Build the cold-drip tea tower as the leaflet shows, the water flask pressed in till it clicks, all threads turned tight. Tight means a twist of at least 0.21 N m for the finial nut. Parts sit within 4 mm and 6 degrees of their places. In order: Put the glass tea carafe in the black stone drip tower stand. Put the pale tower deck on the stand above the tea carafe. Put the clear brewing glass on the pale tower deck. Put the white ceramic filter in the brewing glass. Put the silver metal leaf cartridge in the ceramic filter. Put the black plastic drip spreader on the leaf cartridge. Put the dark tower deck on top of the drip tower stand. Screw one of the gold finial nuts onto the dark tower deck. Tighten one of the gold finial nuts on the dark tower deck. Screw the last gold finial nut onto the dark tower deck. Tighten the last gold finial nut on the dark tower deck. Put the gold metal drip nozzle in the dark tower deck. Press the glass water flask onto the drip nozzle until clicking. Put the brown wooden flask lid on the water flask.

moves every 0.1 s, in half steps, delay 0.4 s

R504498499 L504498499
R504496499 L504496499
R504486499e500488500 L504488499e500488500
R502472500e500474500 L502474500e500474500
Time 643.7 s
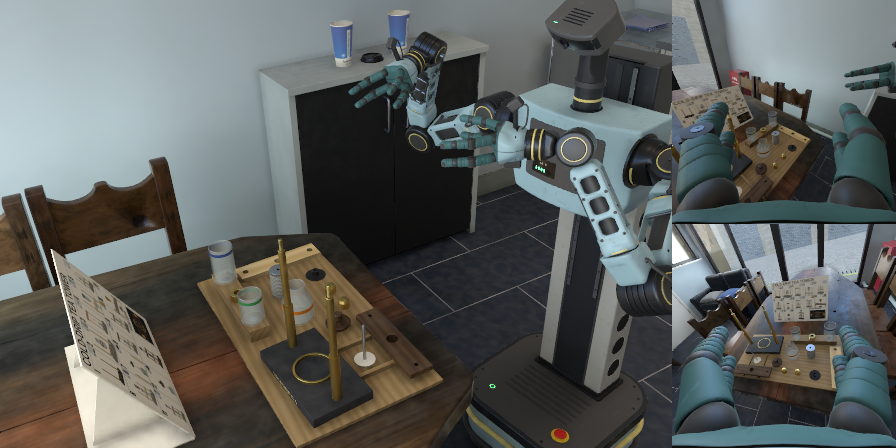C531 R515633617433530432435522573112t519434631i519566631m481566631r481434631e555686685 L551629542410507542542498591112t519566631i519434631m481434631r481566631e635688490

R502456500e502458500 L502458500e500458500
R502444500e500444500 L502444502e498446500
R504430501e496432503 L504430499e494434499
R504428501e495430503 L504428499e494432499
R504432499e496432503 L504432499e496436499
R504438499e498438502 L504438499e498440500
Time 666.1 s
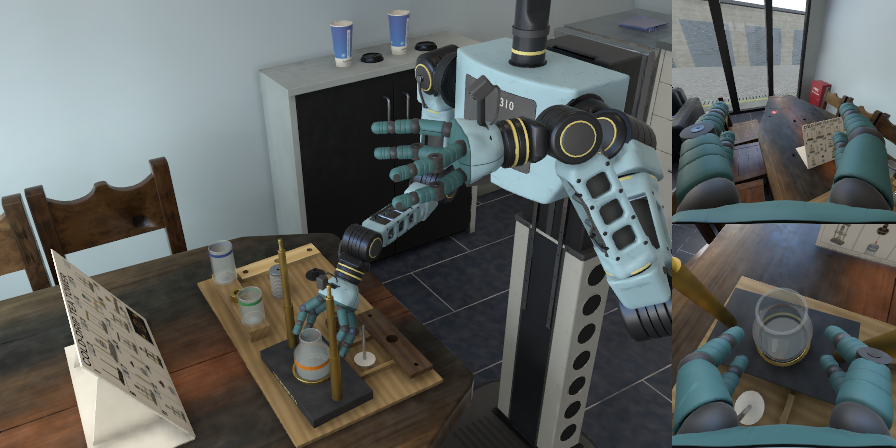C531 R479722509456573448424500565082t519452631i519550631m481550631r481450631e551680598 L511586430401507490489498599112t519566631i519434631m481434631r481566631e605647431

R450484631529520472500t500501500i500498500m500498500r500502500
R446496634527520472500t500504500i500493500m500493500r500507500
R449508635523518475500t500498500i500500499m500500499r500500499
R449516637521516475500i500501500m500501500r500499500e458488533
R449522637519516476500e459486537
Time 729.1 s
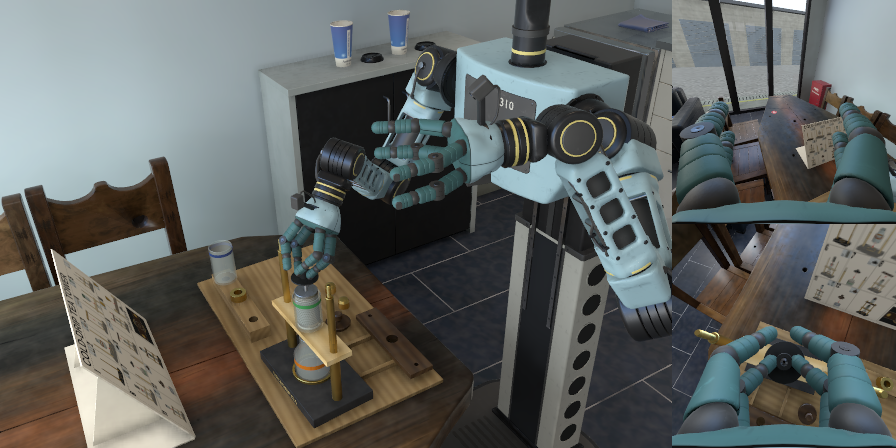C531 R472672500459577451424500565012t518486631i519514631m481515631r481485631e519671586 L511586430401507489489498599112t519566631i519434631m481434631r481566631e605647431

Rm500490496
R501498504
R501498506
hold
Rm500489496
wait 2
R500500502r500511496
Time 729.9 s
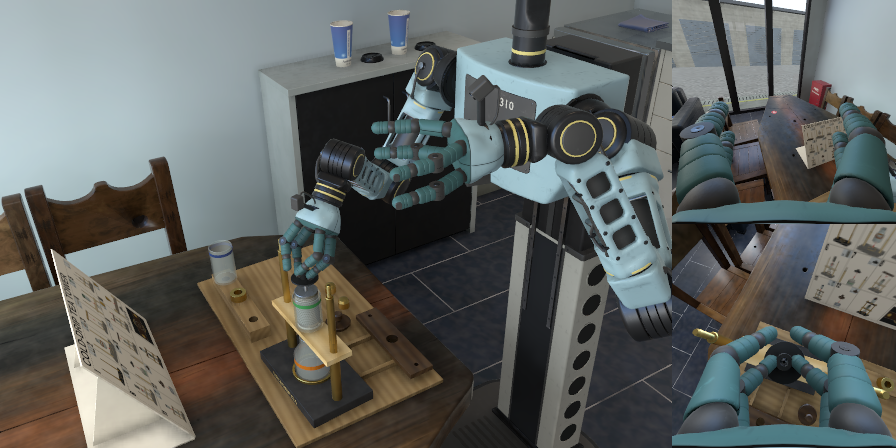C531 R472672500459577451424500565012t518486631i519514631m481515631r481485631e519671586 L511586430401507489489498599112t519566631i519434631m481434631r481566631e605647431

R500504502
R500506502
R500510502m500488496
R501512504
R501514504
R501514504
R500512502
R500512502
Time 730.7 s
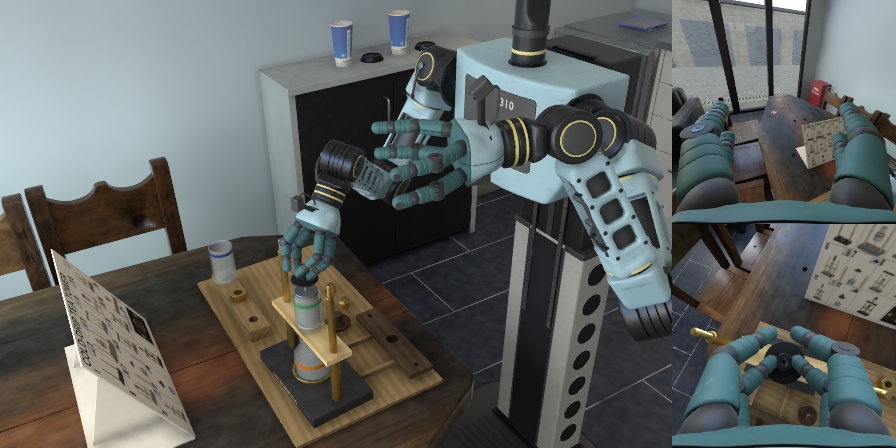C531 R472673500459577451424500565012t518486631i519514631m481515631r481485631e520672587 L511586430401507489489498599112t519566631i519434631m481434631r481566631e605647431

R500512502
R500512502
R502512502m500487496
R502512502
R502512502r500512496
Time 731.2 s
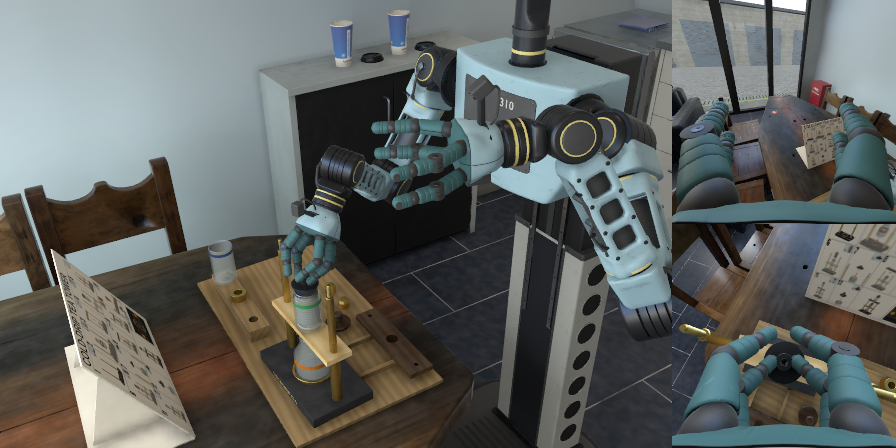C531 R472676500459577451424500565012t518486631i519514631m481515631r481485631e521672588 L511586430401507489489498599112t519566631i519434631m481434631r481566631e605647431

R501508504
Rm500487495
hold
hold
R500500502t500495500i500506500m500493496r500507496
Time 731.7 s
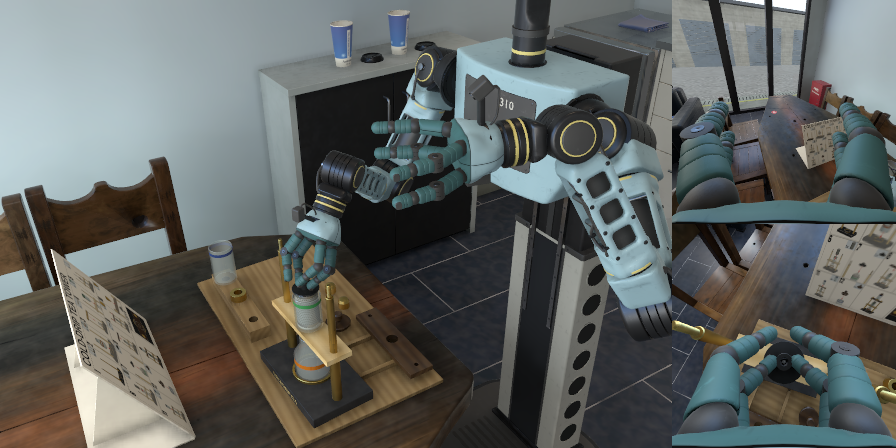C531 R472678500459577451424500565012t518486631i519514631m481515632r481485631e522673589 L511586430401507489489498599112t519566631i519434631m481434631r481566631e605647431

Rt500488500i500512500m500501497r500499497
Rm500503497r500497497
Rm500505497r500496498
Rm500506499r500495499
Rm500508501r500493501
Rm500507503r500494502
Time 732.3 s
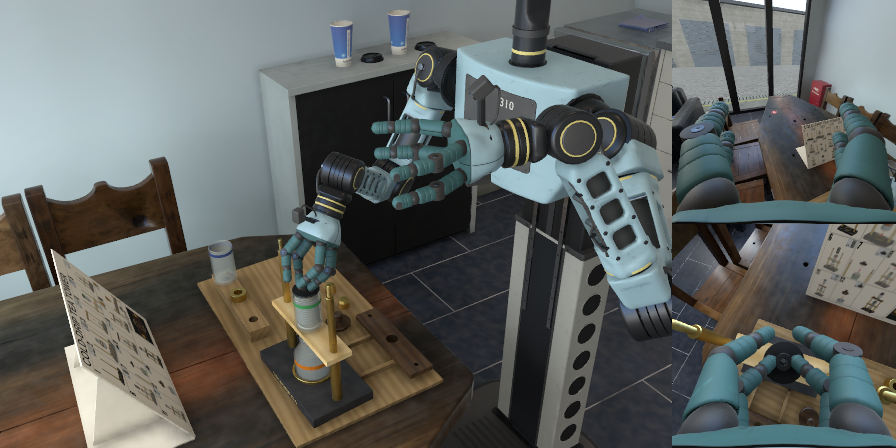C531 R472679500459577451424500565021t518481631i519519631m481515631r481484631e522673589 L511586430401507489489498599112t519566631i519434631m481434631r481566631e605647431

Rr500495502
hold
hold
R506488511
R514476518
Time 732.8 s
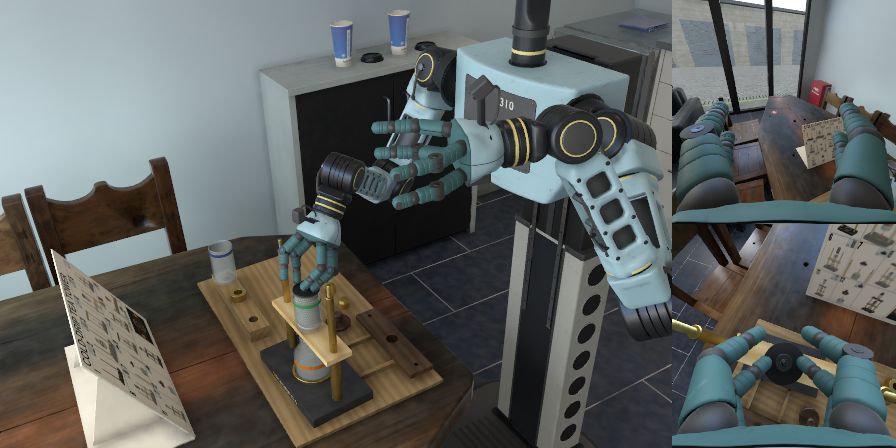C531 R472679500459577451424500565036t518474631i519526631m481523630r481477630e522673589 L511586430401507489489498599112t519566631i519434631m481434631r481566631e605647431

R529462531504494497500e491496514
R541454540507486494500
R548464543512476491500
R549482541516466488500t500494500i500506500m500506500r500494500
R548504535520460488500t500483500i500518500m500518500r500482500
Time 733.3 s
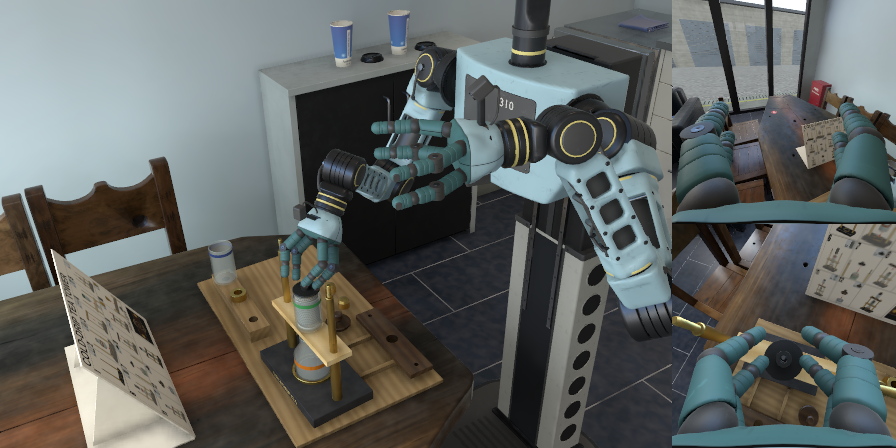C531 R473677501459577451424500564036t518474631i519526631m481526631r481474631e522673589 L511586430401507490489498599112t519566631i519434631m481434631r481566631e605647431

R548518533522456487500t500483500
R549530529524456489500r500487500
R550538526526454488500
R550548524527454490500
R552556524527454490500
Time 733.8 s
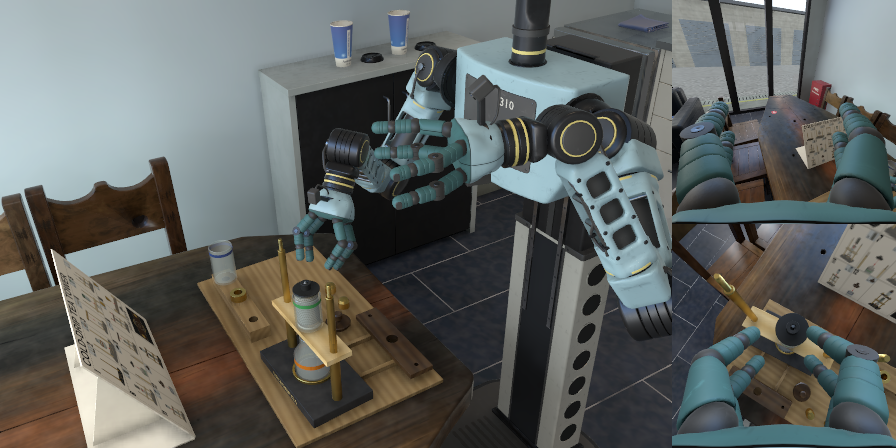C531 R482673508472583452413500549055t518464632i519535631m481535632r481465631e520672593 L511586430401507490489498599112t519566631i519434631m481434631r481566631e605647431

R552564524525456493500
R554570521525456495500
R553576520526456497500
R555584519526456499500
R555590517527456501500
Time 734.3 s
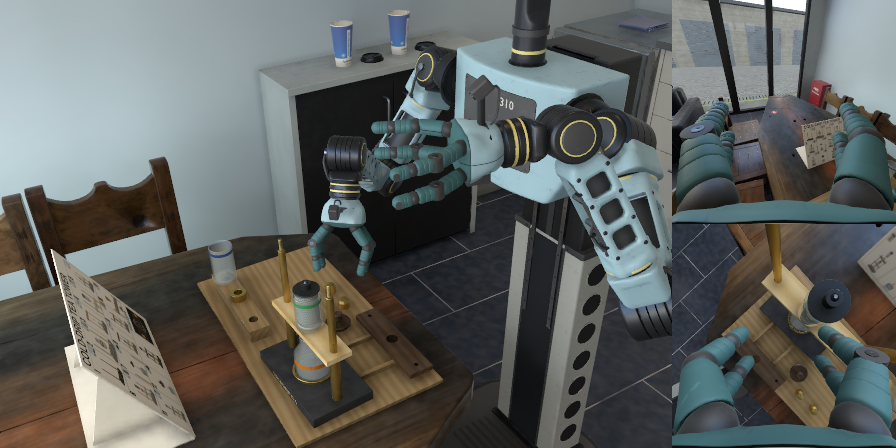C531 R492682513491592461402499521071t518456631i519544631m481544631r481456631e518671596 L511586430401507490489498599112t519566631i519434631m481434631r481566631e605647431

R557596517525456501500
R557600517525456503500
R559606516526456505500
R558610514526456505500
R558614512524458507500
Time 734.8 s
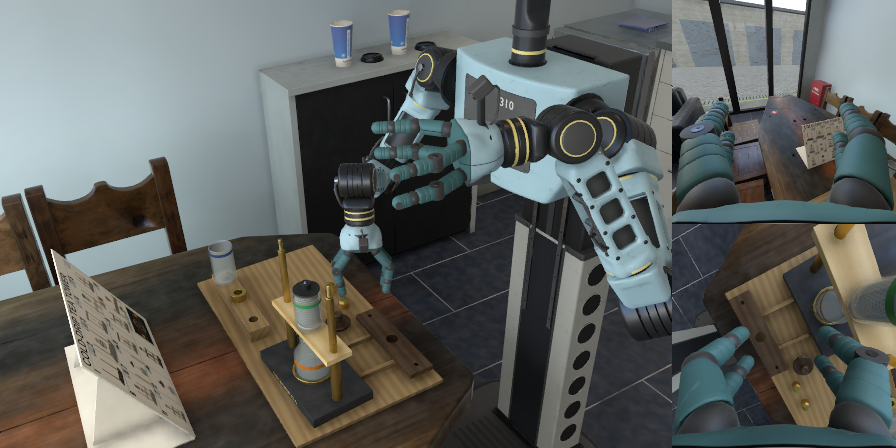C531 R503698517501597477400499491072t518456631i519544631m481544631r481456631e519671599 L511586430401507489489498599112t519566631i519434631m481434631r481566631e605647431

R549612510520464506500
R539604508513472505500
R524580507
R511552506503492504500
R505526505
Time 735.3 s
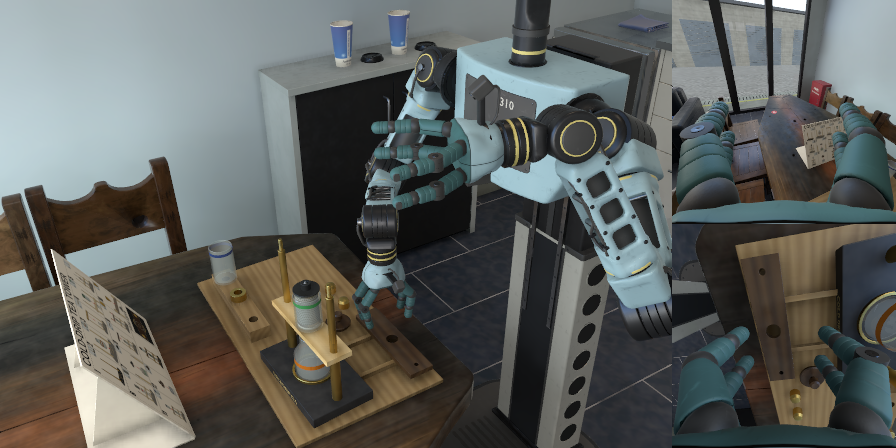C531 R514720520502600495407500462072t518456631i519544631m481544631r481456631e521673598 L511586430401507489489498599112t519566631i519434631m481434631r481566631e605647431

hold
hold
R500500502
hold
hold
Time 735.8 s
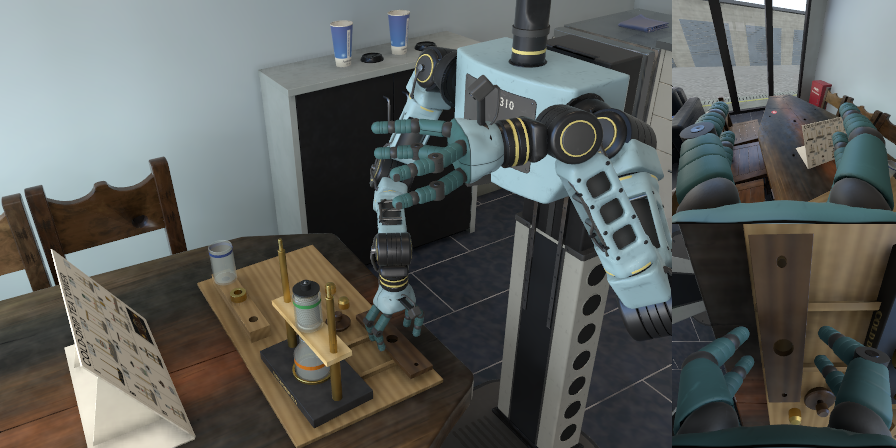C531 R518733521500600501412500453072t518456631i519544631m481544631r481456631e524674597 L511586430401507489489498599112t519566631i519434631m481434631r481566631e605647431

hold
R500512502500500498500e494498499
R500526500
R500532500498500498500
R500530500
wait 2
R502502502
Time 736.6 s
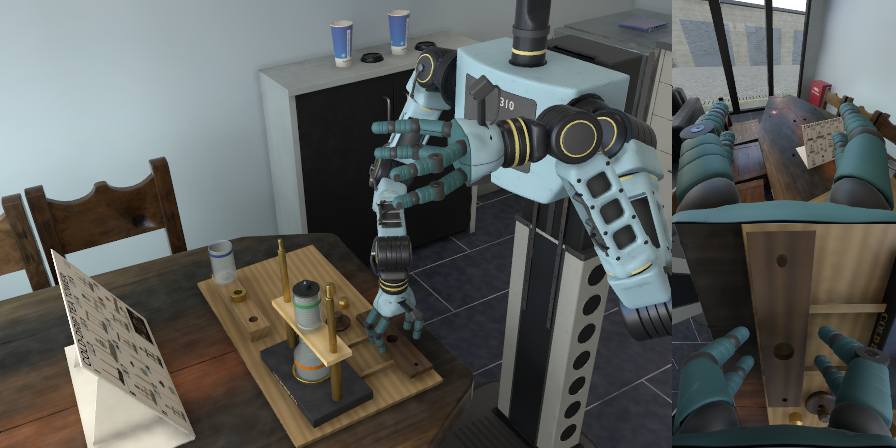C531 R518735521500600500412500453072t518456631i519544631m481544631r481456631e523674597 L511586430401507489489498599112t519566631i519434631m481434631r481566631e605647431

Rt500505500i500494500m500495500r500506500
Rt500511500i500488500m500489500r500512500
Rt500511500i500488500m500488500r500512500
Rt500502500i500496500m500496500r500504500
Rt500511498i500482497m500483497r500518497
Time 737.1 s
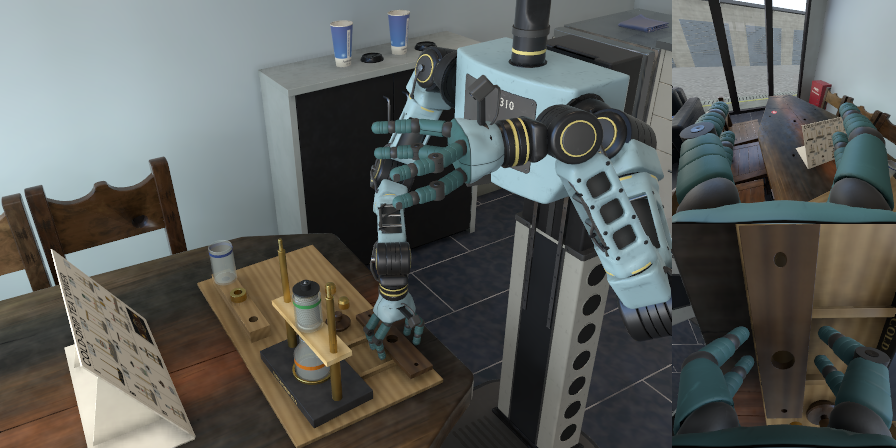C531 R518738520500600499412500453071t518456631i519544631m481544631r481456631e524674597 L511586430401507489489498599112t519566631i519434631m481434631r481566631e605647431

Rt500521494i500467490m500468490r500532490
Rt500528491i500459484m500459484r500542484
Rt500526492
Rr500540484
hold
hold
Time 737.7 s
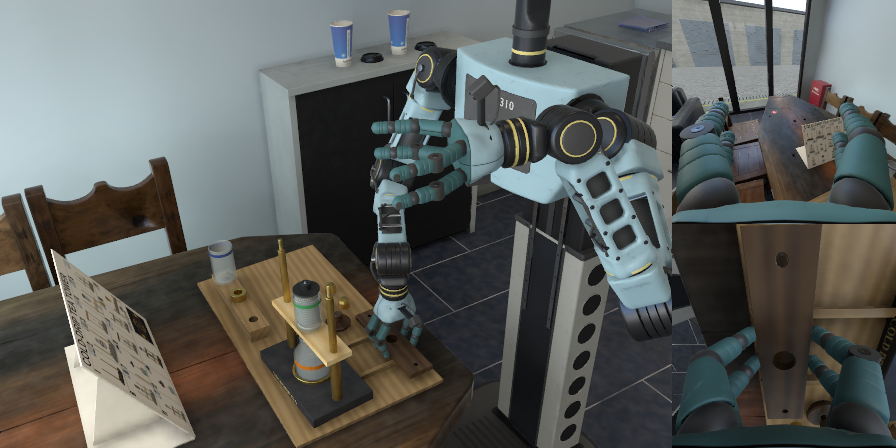C531 R518738520500600499412500453050t518467631i519533631m481533631r481467631e524674597 L511586430401507489489498599112t519566631i519434631m481434631r481566631e605647431

R500486502
R500466502
R496432501
R492402500
R482378493
R473364489
R464360483502498500500
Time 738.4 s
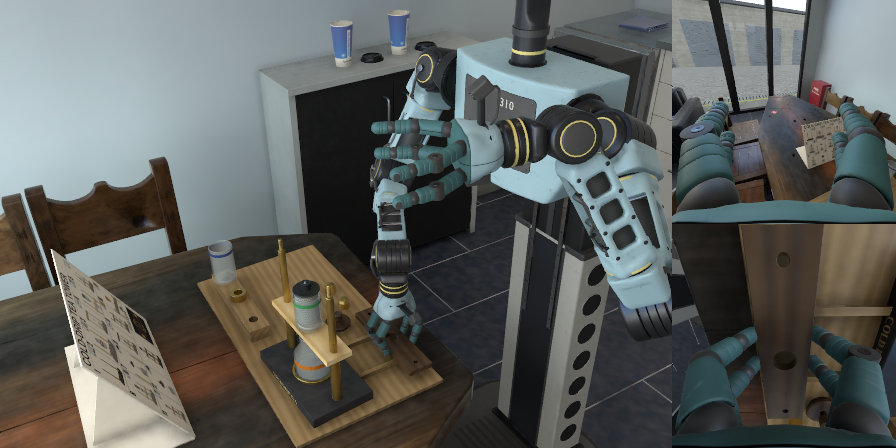C531 R518736520500600499412500453049t518468630i519533631m481533631r481468631e524674597 L511586430401507489489498599112t519566631i519434631m481434631r481566631e605647431

R457358478e442466455
R450360476500496500500e418446452
R446360475500496500500e401424455
R441362473e395406457
R439364472500496500500e397392458
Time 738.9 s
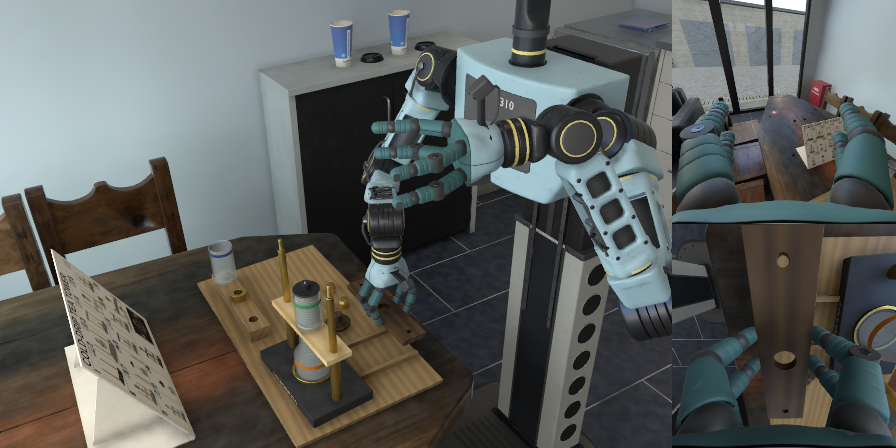C531 R514712518500600499412500453049t518468630i519533631m481533631r481468631e519672595 L511586430401507489489498599112t519566631i519434631m481434631r481566631e605647431

R435366471e406382460
R430368470500496500500e415372463
R424374467e428364466
R418382462e440360468
R409404456498498500500e456364466
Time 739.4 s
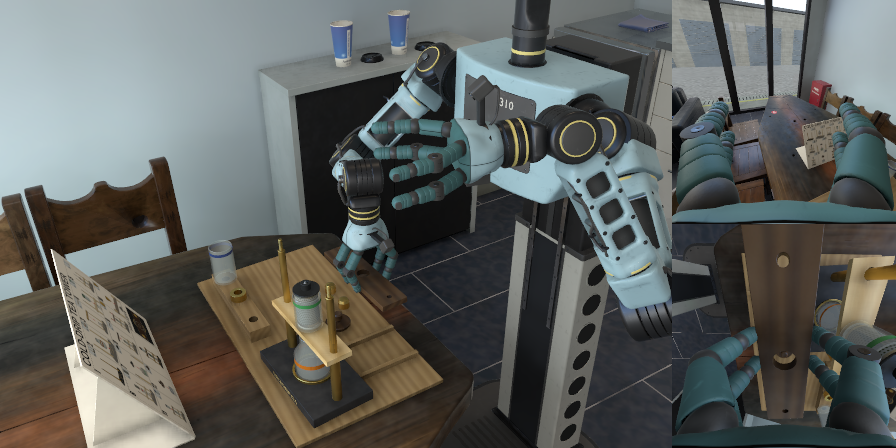C531 R503685512500600499413499451049t518468630i519533631m481533631r481468631e502658586 L511586430401507489489498599112t519566631i519434631m481434631r481566631e605647431

R405430455498496500500e471376467
R412470459e486412472
R428502470e495448478
R454522483
R476526493
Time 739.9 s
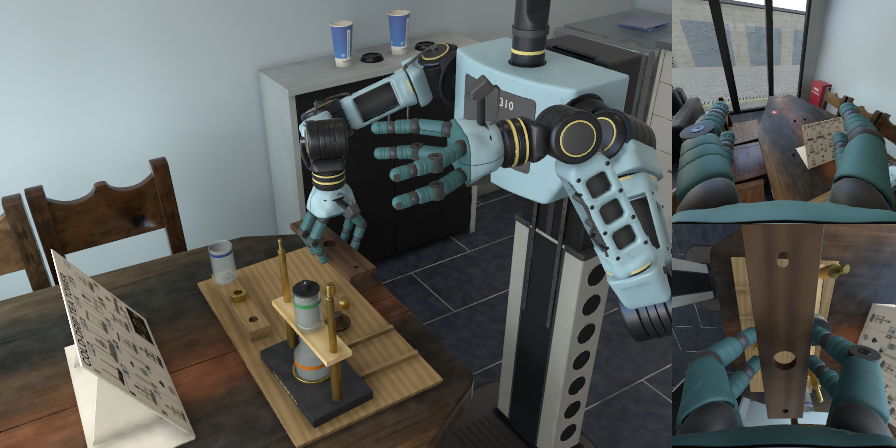C531 R487663505500600500414500449049t518468630i519533631m481533631r481468631e488632579 L511586430401507489489498599112t519566631i519434631m481434631r481566631e605647431

R492520500
hold
hold
hold
hold
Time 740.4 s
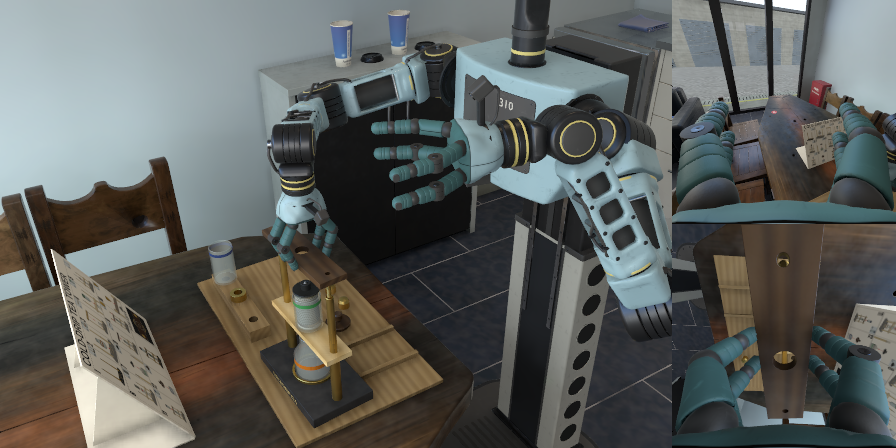C531 R475664499500600499415500448049t518468630i519533631m481533631r481468631e486621575 L511586430401507489489498599112t519566631i519434631m481434631r481566631e605647431

hold
R503500504500500502500
R505500503
R505504503
R502506502
R500508502
R500510502
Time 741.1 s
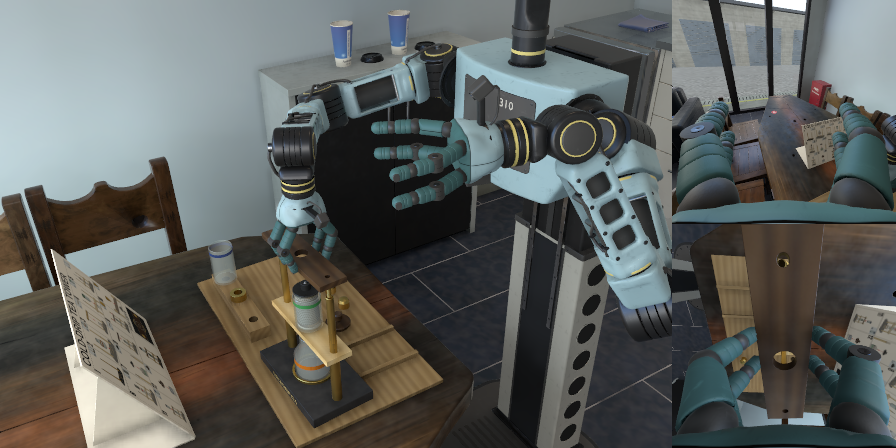C531 R475665499500600499415499448049t518468630i519533631m481533631r481468631e486622575 L511586430401507489489498599112t519566631i519434631m481434631r481566631e605647431

R501512504
R503512504
R503514504
R500514502502500500500
R500514502
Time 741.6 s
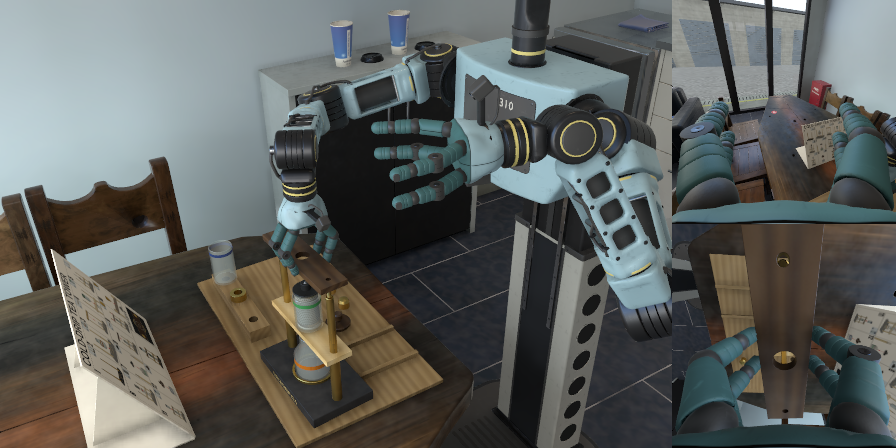C531 R476666499499600499415499448049t518468630i519533631m481533631r481468631e486622575 L511586430401507489489498599112t519566631i519434631m481434631r481566631e605647431

R500512502
R503512504
R503512504
R503514504
R500512502
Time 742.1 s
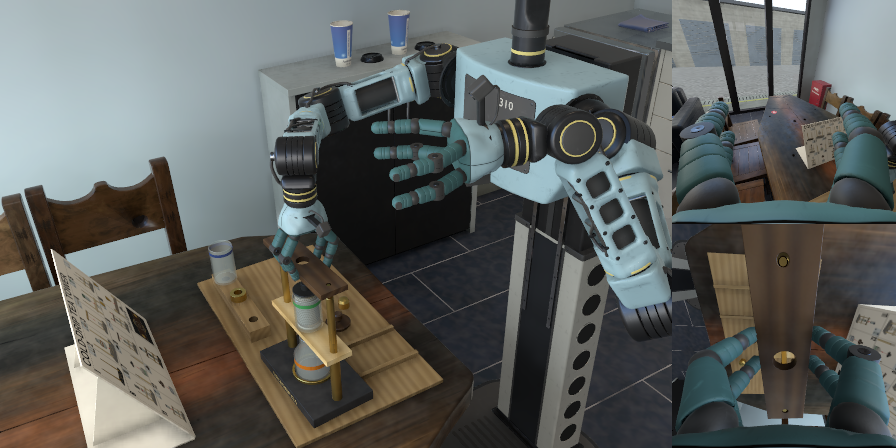C531 R476669499499600500415499448049t518468630i519533631m481533631r481468631e486624575 L511586430401507489489498599112t519566631i519434631m481434631r481566631e605647431

R500510502
R500508502
hold
hold
hold
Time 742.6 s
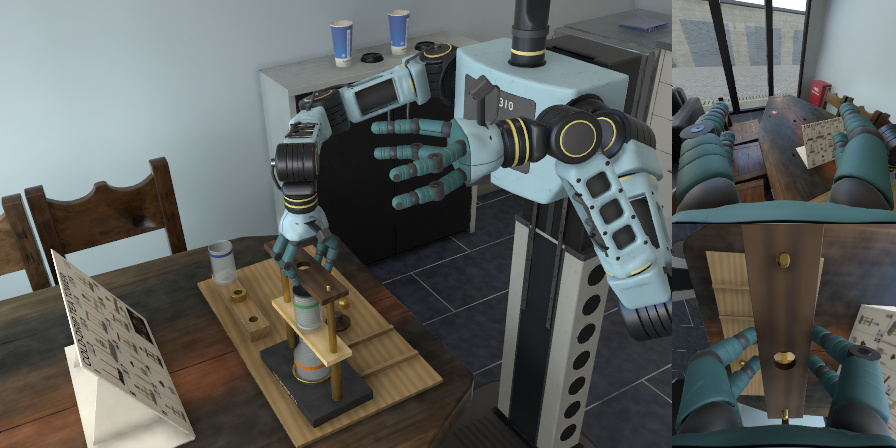C531 R476672499500600500415500448049t518468630i519533631m481533631r481468631e487625575 L511586430401507489489498599112t519566631i519434631m481434631r481566631e605647431

hold
R501504504t500513497i500478495m500479495r500521495
Rt500501500i500501500m500501500r500501500
Rt500498500i500502500m500502500r500498500
Rt500496500i500504500m500504500r500496500
R500502502t500492500i500507500m500507500r500491500
Rt500491501i500508500m500507500r500491500
Rt500495501i500505500m500505500r500494500
Ri500502500m500502500r500498500
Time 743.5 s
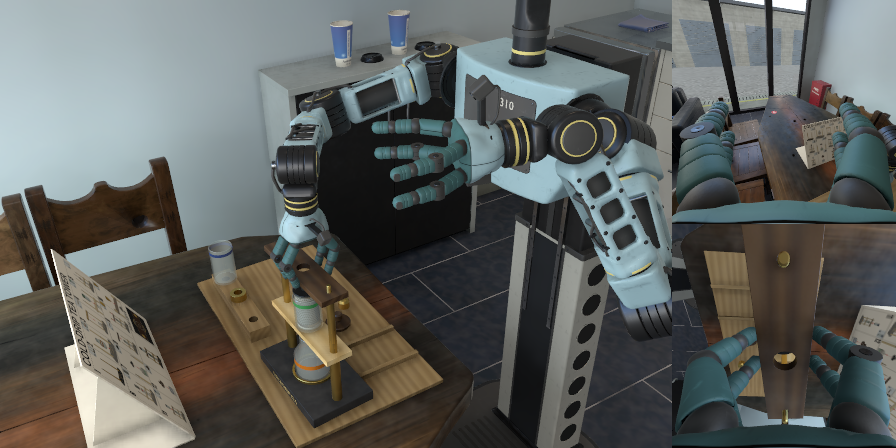C531 R476673499499600500415499448053t518466630i519536631m481536631r481466631e487625575 L511586430401507489489498599112t519566631i519434631m481434631r481566631e605647431

hold
hold
hold
R501486504
R503470505
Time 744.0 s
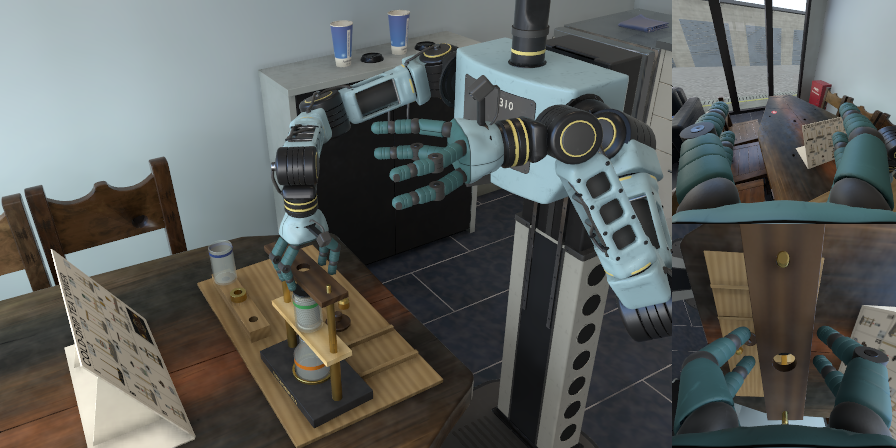C531 R476673499499600500415499448068t518458631i519542631m481542631r481458631e487626575 L511586430401507489489498599112t519566631i519434631m481434631r481566631e605647431

R504446511
R508432521
R518440545
R527460572t500506500i500494500m500494500r500506500
R535490601t500512500i500488500m500488500r500512500
R540514620t500512500i500488500m500488500r500512500
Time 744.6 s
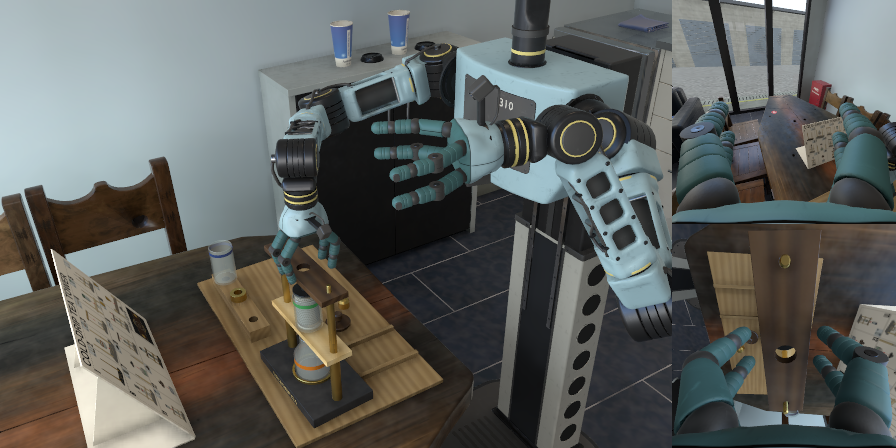C531 R476669499499600500415499448068t518458631i519542631m481542631r481458631e486624575 L511586430401507489489498599112t519566631i519434631m481434631r481566631e605647431

R537538629t500503500i500494500m500494500r500506500e500522625
R535554630t500512497i500481496m500481496r500520496
R530568624t500505499i500494499m500494499r500506499
R527578621t500515497i500480495m500480495r500519495
R522588614t500496501i500506501m500506501r500493501
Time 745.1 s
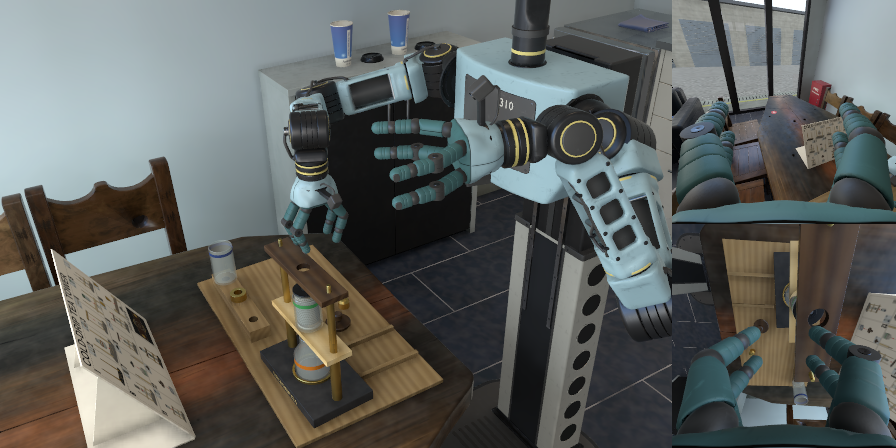C531 R481664515499600499415498448047t518469631i519532631m481532631r481468631e484624588 L511586430401507490489498599112t519566631i519434631m481434631r481566631e605647431

R517596609502502498500r500492502
R512602604
R508606598i500506501m500506501
R507612591
R507616582
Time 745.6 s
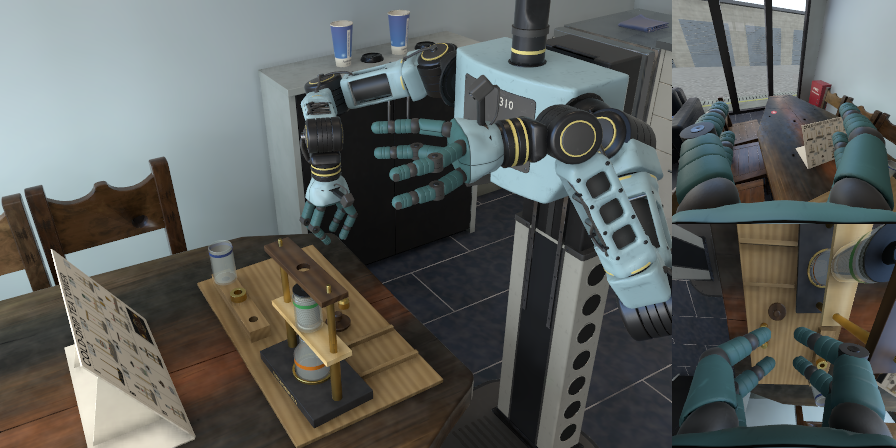C531 R486678538499600499415499448027t518477630i519520629m481520629r481479629e487629613 L511586430401507490489498599112t519566631i519434631m481434631r481566631e605647432

R505622574
R505626564
R505632552
R504632540e512530498
R504622528
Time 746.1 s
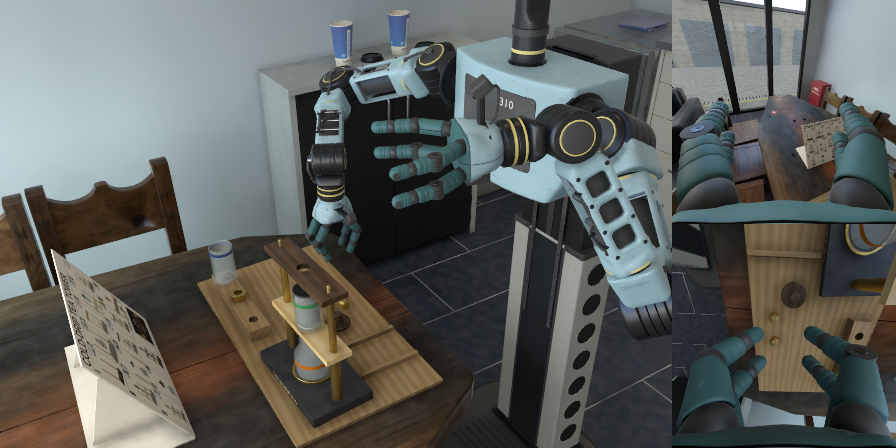C531 R487700556500600500414500449041t518471631i519529631m481529631r481471631e496631630 L511586430401507490489498599112t519566631i519434631m481434631r481566631e605647431

R502606518
R502576510
R503550505
hold
R502510502
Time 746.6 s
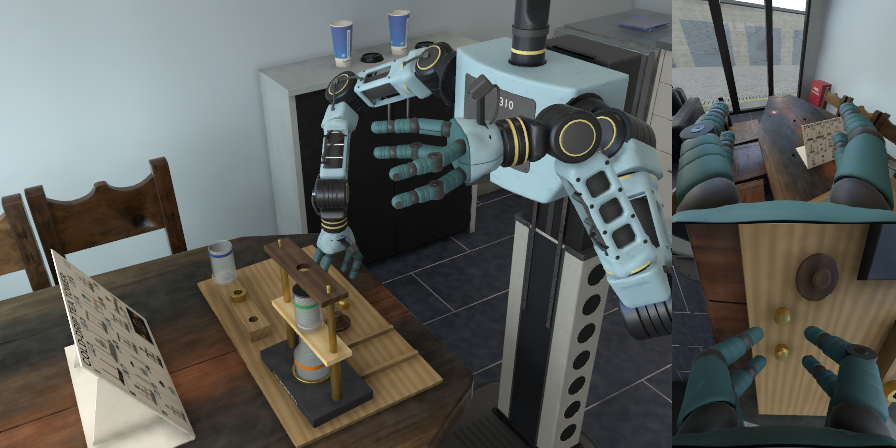C531 R488725565500600500414500449042t518471631i519529631m481529631r481471631e500636633 L511586430401507489489498599112t519566631i519434631m481434631r481566631e605647431

hold
R500500500500500500500
hold
hold
hold
